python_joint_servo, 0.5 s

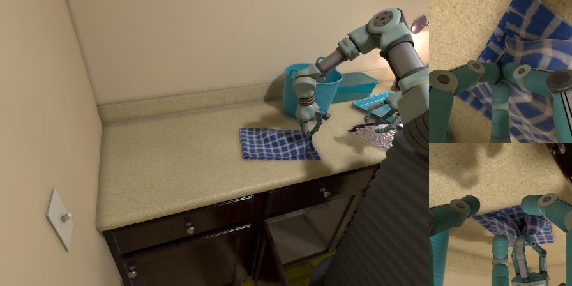R joints 95 22 -93 141 -139 92 165, 351 7 151, 27 32 -91, -37 90 21, 47, tips 0 -31 147, 27 16 147, -27 16 147. L joints 119 -19 143 109 -86 -72 -94, 450 221 85, -7 -29 -96, -72 67 -15, 5, tips 0 12 145, 9 -4 143, -8 -5 144. Torso joints 445. Camera -286 857 674, 77 -23 -59, -28 -96 1
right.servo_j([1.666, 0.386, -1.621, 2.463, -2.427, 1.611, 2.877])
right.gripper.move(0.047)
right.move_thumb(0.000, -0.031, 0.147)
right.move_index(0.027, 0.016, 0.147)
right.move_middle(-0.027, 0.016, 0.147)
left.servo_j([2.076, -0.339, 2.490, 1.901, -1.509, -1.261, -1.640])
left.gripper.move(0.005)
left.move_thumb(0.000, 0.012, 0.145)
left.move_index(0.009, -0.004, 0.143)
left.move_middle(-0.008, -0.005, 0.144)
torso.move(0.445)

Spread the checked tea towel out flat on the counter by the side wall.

right.servo_j([1.667, 0.387, -1.620, 2.462, -2.425, 1.611, 2.876])
right.move_thumb(0.000, -0.031, 0.146)
right.move_index(0.028, 0.015, 0.147)
right.move_middle(-0.028, 0.015, 0.147)
left.servo_j([2.129, -0.332, 2.470, 1.894, -1.559, -1.307, -1.586])
left.gripper.move(0.000)
left.move_thumb(0.000, 0.006, 0.142)
left.move_index(0.003, -0.001, 0.141)
left.move_middle(-0.001, -0.001, 0.141)
